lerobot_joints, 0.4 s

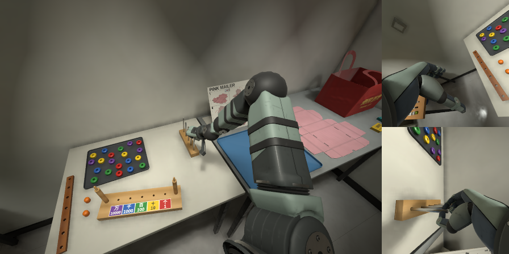R joints 129 38 -8 102 -12 22 -72, 553 -419 122, 25 -38 -89, 92 38 10, 0, tips 14 29 91, 16 46 92, 5 37 62, -8 34 56. L joints 156 30 17 108 35 -7 -19, 541 288 308, 0 1 -100, -99 -13 0, 81, tips 13 10 103, 18 -89 104, 3 -89 105, -11 -90 102. Torso joints 731. Base. Head -38 42. Camera 120 -53 711, 58 -46 -67, -62 -78 0
{"right_j1.pos": 129.5, "right_j2.pos": 37.7, "right_j3.pos": -8.2, "right_j4.pos": 101.6, "right_j5.pos": -11.6, "right_j6.pos": 21.7, "right_j7.pos": -72.3, "right_grip.pos": 0, "right_thumb_x.pos": 14.3, "right_thumb_y.pos": 29.0, "right_thumb_z.pos": 90.8, "right_index_x.pos": 15.8, "right_index_y.pos": 46.2, "right_index_z.pos": 92.3, "right_middle_x.pos": 5.3, "right_middle_y.pos": 36.6, "right_middle_z.pos": 62.2, "right_ring_x.pos": -7.9, "right_ring_y.pos": 33.5, "right_ring_z.pos": 56.0, "left_j1.pos": 155.6, "left_j2.pos": 30.4, "left_j3.pos": 17.4, "left_j4.pos": 108.2, "left_j5.pos": 34.6, "left_j6.pos": -7.1, "left_j7.pos": -18.9, "left_grip.pos": 100, "left_thumb_x.pos": 12.6, "left_thumb_y.pos": 10.3, "left_thumb_z.pos": 103.3, "left_index_x.pos": 17.8, "left_index_y.pos": -89.0, "left_index_z.pos": 104.3, "left_middle_x.pos": 3.4, "left_middle_y.pos": -89.5, "left_middle_z.pos": 105.3, "left_ring_x.pos": -10.6, "left_ring_y.pos": -90.1, "left_ring_z.pos": 102.1, "t1.pos": 730.6, "forward.pos": 0.0, "left.pos": 0.0, "turn_left.pos": 0.0, "pan.pos": -38.4, "tilt.pos": 41.8}

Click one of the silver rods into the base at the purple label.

{"right_j1.pos": 134.0, "right_j2.pos": 37.7, "right_j3.pos": -8.8, "right_j4.pos": 103.5, "right_j5.pos": -9.3, "right_j6.pos": 20.1, "right_j7.pos": -72.0, "right_grip.pos": 0, "right_thumb_x.pos": 15.4, "right_thumb_y.pos": 36.3, "right_thumb_z.pos": 86.8, "right_index_x.pos": 16.8, "right_index_y.pos": 39.5, "right_index_z.pos": 88.5, "right_middle_x.pos": 5.3, "right_middle_y.pos": 36.6, "right_middle_z.pos": 58.0, "right_ring_x.pos": -7.9, "right_ring_y.pos": 33.6, "right_ring_z.pos": 52.5, "left_j1.pos": 155.8, "left_j2.pos": 30.4, "left_j3.pos": 17.4, "left_j4.pos": 108.2, "left_j5.pos": 34.6, "left_j6.pos": -7.2, "left_j7.pos": -18.9, "left_grip.pos": 100, "left_thumb_x.pos": 12.6, "left_thumb_y.pos": 10.3, "left_thumb_z.pos": 103.3, "left_index_x.pos": 17.8, "left_index_y.pos": -89.0, "left_index_z.pos": 104.3, "left_middle_x.pos": 3.4, "left_middle_y.pos": -89.5, "left_middle_z.pos": 105.3, "left_ring_x.pos": -10.6, "left_ring_y.pos": -90.1, "left_ring_z.pos": 102.1, "t1.pos": 730.0, "forward.pos": 0.0, "left.pos": 0.2, "turn_left.pos": 0.0, "pan.pos": -38.4, "tilt.pos": 41.8}
